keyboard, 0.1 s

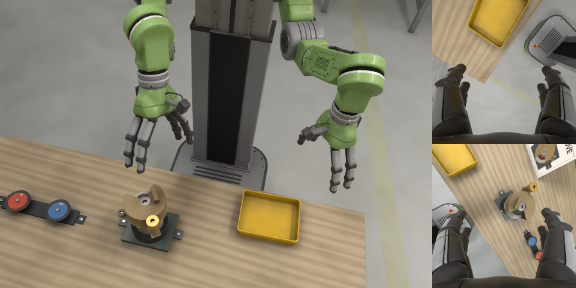R -98 637 488, 5 92 -38, -63 -27 -73, 126, tips 18 -74 147, 18 74 147, -18 74 147, -18 -74 147. L 278 696 511, -3 100 -5, -35 3 94, 126, tips 18 74 147, 18 -74 147, -18 -74 147, -18 74 147. Base. Camera 859, 3 78 62, 100 -3 0

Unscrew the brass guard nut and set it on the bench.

B 6 11 -0.4
